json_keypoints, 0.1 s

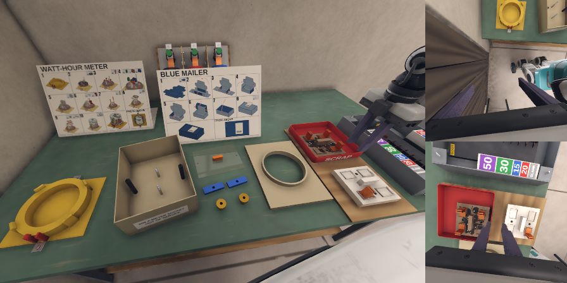R 331 -609 119, -1 1 -100, -98 20 1, 31. L 138 506 413, 0 0 -100, 0 -100 0, 128. Base. Head -20 44. Camera 147 -28 489, 68 -25 -69, -34 -94 0
{"right": {"points": [332.1, -610.6, 239.2, 356.1, -614.6, 119.0, 305.9, -604.4, 119.5]}, "left": {"points": [138.5, 506.5, 532.5, 138.5, 432.4, 412.6, 138.5, 580.4, 412.5]}, "base": [0.0, 0.0, 0.000], "head": [-0.350, 0.768]}

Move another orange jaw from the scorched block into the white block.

{"right": {"points": [369.0, -631.0, 225.9, 393.7, -636.2, 105.8, 343.5, -626.0, 105.9]}}
